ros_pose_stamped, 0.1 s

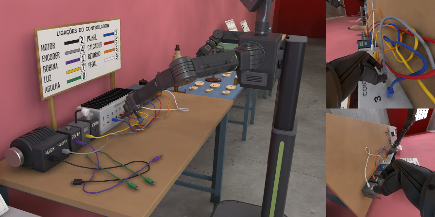R 450 -368 224, 58 5 -81, -9 100 0, 14, tips 12 21 104, 13 58 105, 6 36 62, -8 34 55, -18 33 50. L 627 282 53, 73 -4 -69, 3 100 -3, 4, tips 13 -27 105, 13 -50 105, 6 -38 52, -9 -36 47, -18 -35 43. Base. Camera -143 1684 652, 35 -88 -33, -92 -38 2
right_pose: {position: {x: 0.4505, y: -0.3682, z: 0.2237}, orientation: {x: -0.044, y: 0.952, z: 0.013, w: 0.304}}
right_gripper: {position: 0.0137}
right_thumb: {thumb_x: 0.0125, thumb_y: 0.0207, thumb_z: 0.1044}
right_index: {index_x: 0.0127, index_y: 0.0577, index_z: 0.1054}
right_middle: {middle_x: 0.0057, middle_y: 0.0363, middle_z: 0.0617}
right_ring: {ring_x: -0.0083, ring_y: 0.0336, ring_z: 0.0555}
right_little: {little_x: -0.0181, little_y: 0.0330, little_z: 0.0500}
left_pose: {position: {x: 0.6268, y: 0.2821, z: 0.0528}, orientation: {x: 0.007, y: 0.918, z: -0.017, w: 0.396}}
left_gripper: {position: 0.0042}
left_thumb: {thumb_x: 0.0127, thumb_y: -0.0272, thumb_z: 0.1049}
left_index: {index_x: 0.0131, index_y: -0.0495, index_z: 0.1054}
left_middle: {middle_x: 0.0058, middle_y: -0.0383, middle_z: 0.0523}
left_ring: {ring_x: -0.0088, ring_y: -0.0361, ring_z: 0.0467}
left_little: {little_x: -0.0183, little_y: -0.0352, little_z: 0.0429}
base: {forward: 0.0000, left: 0.0000, turn_left: 0.000}

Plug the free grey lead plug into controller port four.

right_pose: {position: {x: 0.4505, y: -0.3682, z: 0.2236}, orientation: {x: -0.044, y: 0.952, z: 0.013, w: 0.304}}
right_gripper: {position: 0.0142}
right_thumb: {thumb_x: 0.0126, thumb_y: 0.0207, thumb_z: 0.1044}
right_index: {index_x: 0.0125, index_y: 0.0569, index_z: 0.1053}
right_middle: {middle_x: 0.0057, middle_y: 0.0364, middle_z: 0.0619}
right_ring: {ring_x: -0.0083, ring_y: 0.0335, ring_z: 0.0555}
right_little: {little_x: -0.0176, little_y: 0.0332, little_z: 0.0495}
left_pose: {position: {x: 0.6359, y: 0.2839, z: 0.0501}, orientation: {x: 0.009, y: 0.916, z: -0.018, w: 0.401}}
left_gripper: {position: 0.0000}
left_thumb: {thumb_x: 0.0147, thumb_y: -0.0417, thumb_z: 0.1005}
left_index: {index_x: 0.0152, index_y: -0.0361, index_z: 0.1005}
left_middle: {middle_x: 0.0058, middle_y: -0.0384, middle_z: 0.0523}
left_ring: {ring_x: -0.0091, ring_y: -0.0365, ring_z: 0.0471}
left_little: {little_x: -0.0179, little_y: -0.0352, little_z: 0.0430}
base: {forward: 0.0000, left: -0.0002, turn_left: 0.000}
